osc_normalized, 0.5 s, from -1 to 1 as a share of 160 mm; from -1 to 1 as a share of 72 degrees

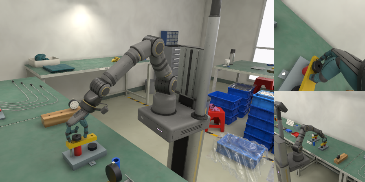R 580 93 906, -2 0 -100, 100 -9 -2, 30, tips 12 10 104, 13 69 105, 6 36 62. Base. Camera 744 762 1324, -52 -79 -32, -84 54 3

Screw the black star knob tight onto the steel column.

[-0.001, 0.005, 0.011, 0.004, 0.000, 0.706, 0.25, 0.000, 0.000, 0.000, 0.000, 0.000, 0.000, 0.000, 0.000, 0.000, 0.000, 0.000, 0.000]
